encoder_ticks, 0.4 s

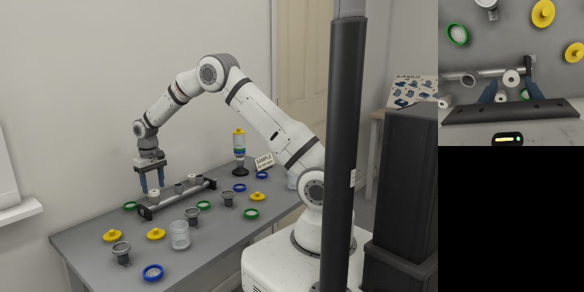R joints -20 43 83 0 54 11, 644 209 103, 0 0 -100, -14 99 0, 59. Torso joints 476. Base. Camera -382 613 585, 78 -54 -30, -58 -81 -6
1824,2537,2993,2048,2665,2178,59,476,0,0,2048

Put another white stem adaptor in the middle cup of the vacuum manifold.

1866,2637,2798,2048,2761,2136,59,476,0,0,2048
